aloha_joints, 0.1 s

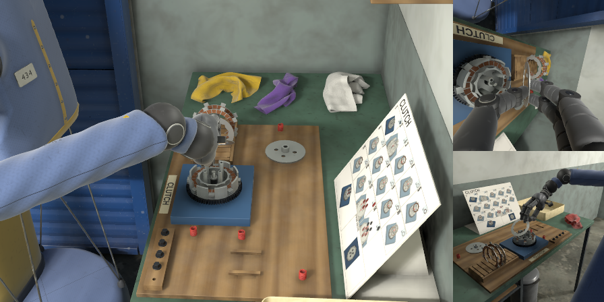R joints 95 60 -93 117 -40 38 65, 650 -98 986, -15 83 -53, -10 52 85, 0, tips 0 -10 175, 15 9 177, -15 8 177. Torso joints 555. Base. Camera 1048 -1318 1805, -23 80 -56, 96 26 -3
[1.665, 1.055, -1.625, 2.043, -0.697, 0.659, 1.136, 0.00, 0.000, -0.010, 0.175, 0.015, 0.009, 0.177, -0.015, 0.008, 0.177, 0.555, 0.000, 0.000, 0.000]

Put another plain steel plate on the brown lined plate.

[1.503, 1.124, -1.611, 1.975, -0.491, 0.805, 1.085, 0.00, 0.000, 0.007, 0.167, 0.015, -0.004, 0.171, -0.015, -0.004, 0.171, 0.558, 0.000, 0.000, 0.000]
